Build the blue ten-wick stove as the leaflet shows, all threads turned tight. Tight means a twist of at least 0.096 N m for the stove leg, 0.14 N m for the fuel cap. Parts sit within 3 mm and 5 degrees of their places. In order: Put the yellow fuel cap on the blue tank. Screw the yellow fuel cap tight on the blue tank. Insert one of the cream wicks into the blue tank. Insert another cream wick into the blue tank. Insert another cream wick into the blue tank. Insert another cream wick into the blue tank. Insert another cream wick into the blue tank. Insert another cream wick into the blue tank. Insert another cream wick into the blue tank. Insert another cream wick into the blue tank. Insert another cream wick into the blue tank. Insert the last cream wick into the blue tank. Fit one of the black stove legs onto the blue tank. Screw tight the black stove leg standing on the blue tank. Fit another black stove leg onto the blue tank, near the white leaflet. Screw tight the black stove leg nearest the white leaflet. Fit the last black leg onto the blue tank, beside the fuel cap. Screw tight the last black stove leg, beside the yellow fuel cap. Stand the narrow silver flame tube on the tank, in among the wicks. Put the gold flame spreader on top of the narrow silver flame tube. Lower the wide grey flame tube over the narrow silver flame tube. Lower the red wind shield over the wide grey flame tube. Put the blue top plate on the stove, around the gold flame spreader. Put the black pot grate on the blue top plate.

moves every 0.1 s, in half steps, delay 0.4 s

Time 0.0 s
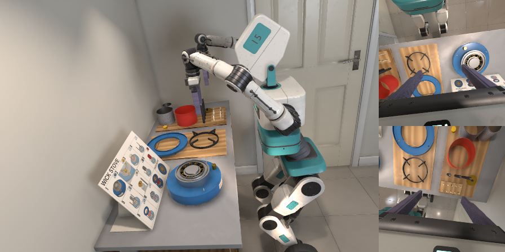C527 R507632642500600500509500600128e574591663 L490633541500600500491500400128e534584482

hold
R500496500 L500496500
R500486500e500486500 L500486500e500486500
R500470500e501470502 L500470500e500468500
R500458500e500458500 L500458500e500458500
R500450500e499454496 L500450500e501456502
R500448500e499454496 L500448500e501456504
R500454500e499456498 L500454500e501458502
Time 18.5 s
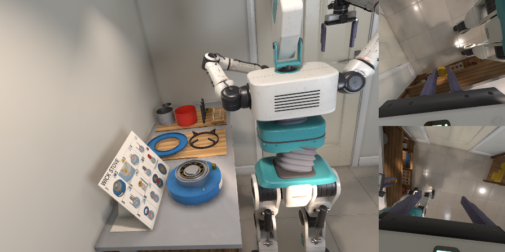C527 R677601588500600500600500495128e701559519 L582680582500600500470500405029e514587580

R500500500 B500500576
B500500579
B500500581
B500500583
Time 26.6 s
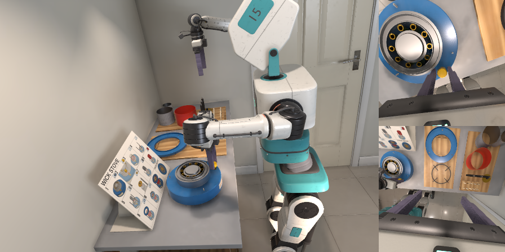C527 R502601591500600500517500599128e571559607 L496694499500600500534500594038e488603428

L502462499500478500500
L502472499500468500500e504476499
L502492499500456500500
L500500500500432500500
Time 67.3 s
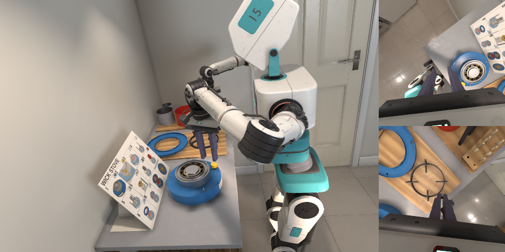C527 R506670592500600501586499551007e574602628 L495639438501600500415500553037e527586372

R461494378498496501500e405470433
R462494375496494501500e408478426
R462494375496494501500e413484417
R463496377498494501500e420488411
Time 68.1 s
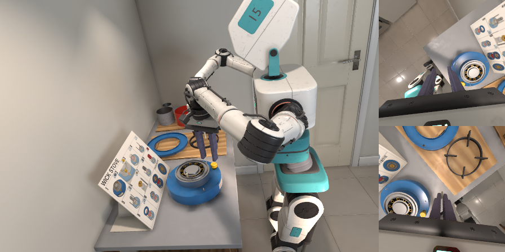C527 R490667538500600501582499558007e532589603 L495640438500600500415500553037e527586372

R461500378499494503500e462510386
R461502378499494503500e470516381
R462504382499494503500e481520381
R468514399e490526395
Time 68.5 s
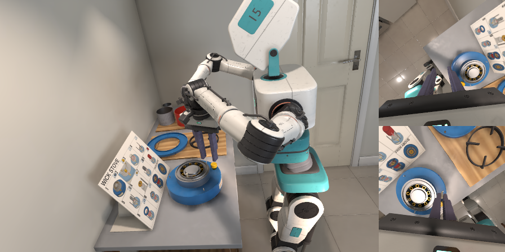C527 R483666511501600501580499561007e517588580 L495639438500600500415500553037e527586372

R473522423499496503500e496528416
R482530458e500522453
R491530486
R496520500
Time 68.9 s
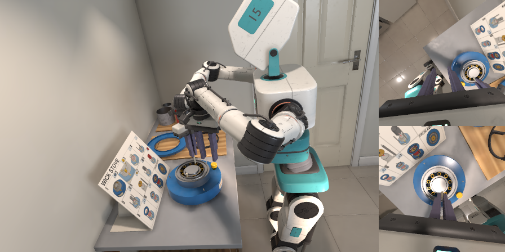C527 R475668483501600501577499564007e511593548 L495640438501600500415500553037e527586372

R497506503498500501500
R499500503
hold
hold
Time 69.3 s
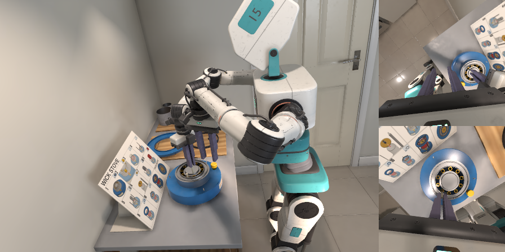C527 R473673477500600501576499565007e510597541 L495640438501600500415500553037e527586372

hold
R501504502
R503510501
R502520499
R500528500
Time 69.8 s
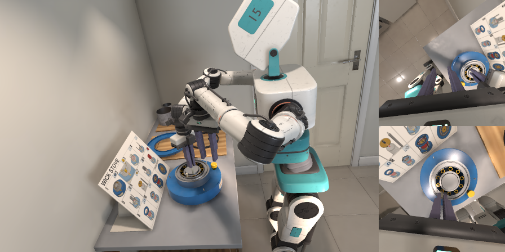C527 R473673477500600500576500565007e510597542 L495639438501600500415500553037e527586372

R500540500
R500548500
R500542500
R500528500500500500513
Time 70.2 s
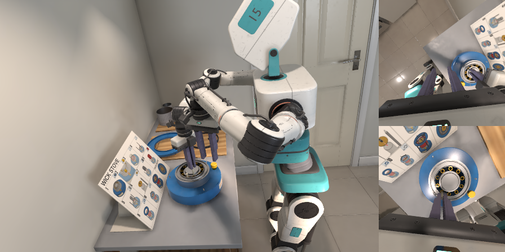C527 R473676477500600500576500565007e510598542 L495639438501600500415500553037e527586372

R500514500
R500506500
hold
hold
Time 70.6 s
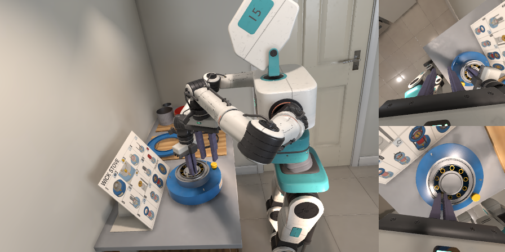C527 R473685477500600500576500565007e509603541 L495639438501600500415500553037e527586372

hold
hold
hold
hold
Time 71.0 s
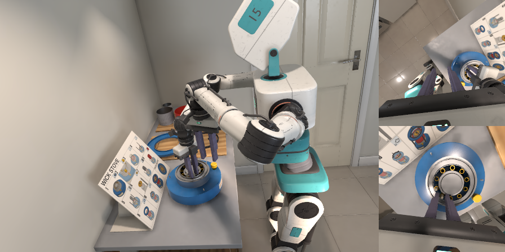C527 R473687477500600500576500565020e509604541 L495639438501600500415500553037e527586372

hold
R501482502500502500500
R502466510500506500500
R509460541500508500500
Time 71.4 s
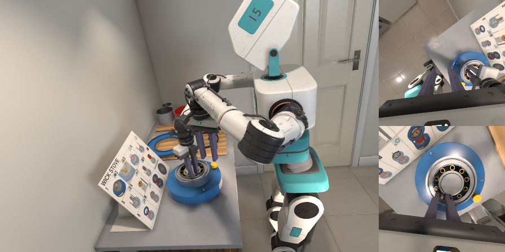C527 R473687477500600500576500565020e509604541 L495639438501600500415500553037e527586372

R517464579500510500500
R521472607500510500500
R527484622500510500500
R529492628499512498500
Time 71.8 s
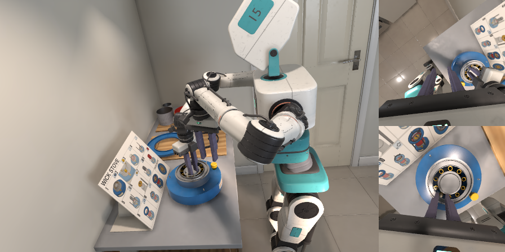C527 R474682479500600500578500563020e509601543 L495640438501600500415500553037e527586372

R529496630501512497500e539480616
R528500631501510497500e547484608
R529502630501510497500
R530504632502510499500
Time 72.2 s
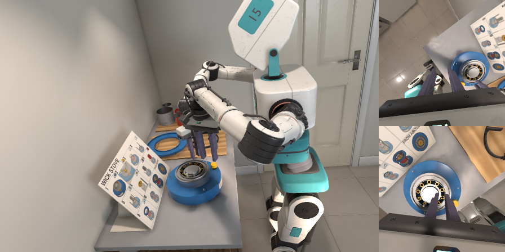C527 R478677503499600500582501557020e511594565 L495640438501600500415500553037e527586372

R529506630502510499500
R528506631501512497500
R527506629501512497500e580508577
R529508628502510499500
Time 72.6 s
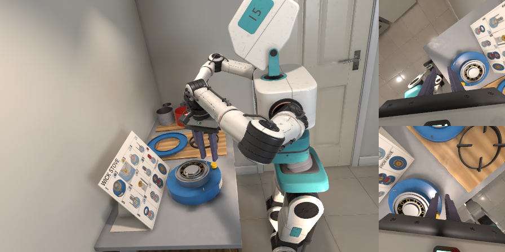C527 R485676534499600499587501549020e525592596 L495640438501600500415500553037e527586371

R529508628502510499500
R529510628502510499500
R528512631502510499500
R527512629502510499500e581522534
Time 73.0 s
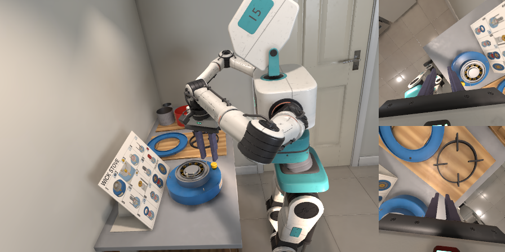C527 R491678563500600499591501542020e543594615 L495640438501600500415500553037e527586371

R529512628502512499500e576518525
R528512626502512499500
R526514627502510499500
R527516629502510499500
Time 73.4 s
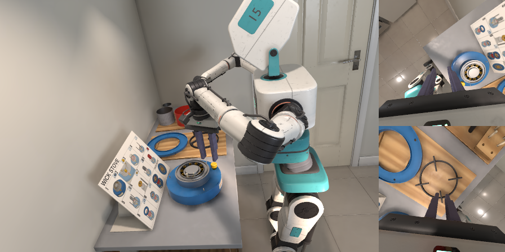C527 R497680591500600499594501535020e563601626 L495640438501600500415500553037e527586371

R529516628502510499500
R528518626502510499500
R527520622502510499500
R522524611502510499500
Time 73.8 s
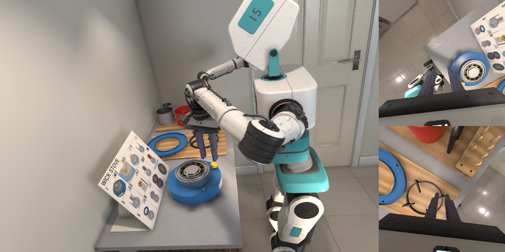C527 R502683619500600499596500527020e576606629 L495639438501600500415500553037e527586372

R519526591e491498499
R510526554503502501500
R500522523
R500516506
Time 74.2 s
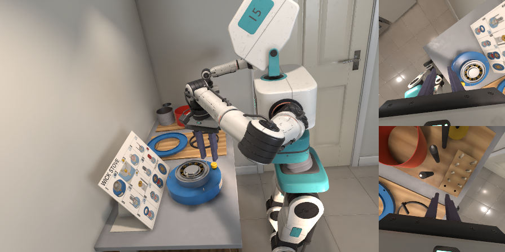C527 R508687643500600499598500520020e581609630 L495639438501600500415500553037e527586372

R498506501
hold
hold
hold
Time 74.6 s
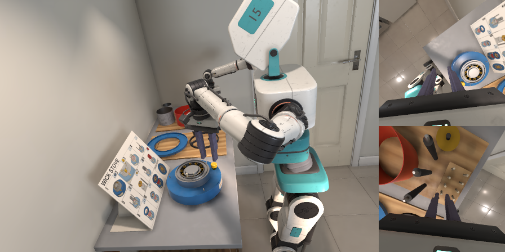C527 R510693653500600500598500519020e579609630 L495639438501600500415500553037e527586372

R497512499
R498524501
R498528501
R500526500500500500486
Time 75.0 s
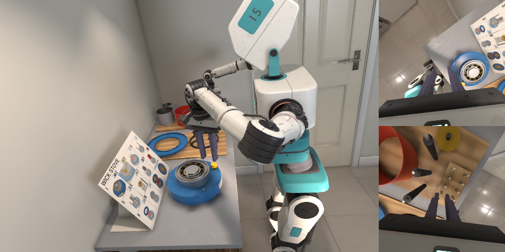C527 R510693653500600500598500518020e579609630 L495639438501600500415500553037e527586372

R500516500
R500508500
hold
R500502500
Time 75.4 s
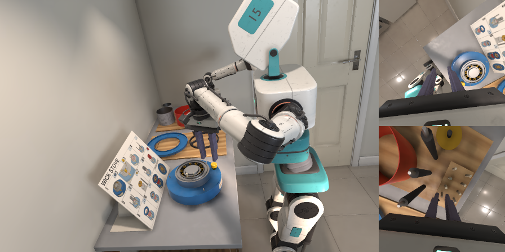C527 R509698653500600500598500519020e578610630 L495639438501600500415500553037e527586372

hold
hold
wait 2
R500484500
R499460498
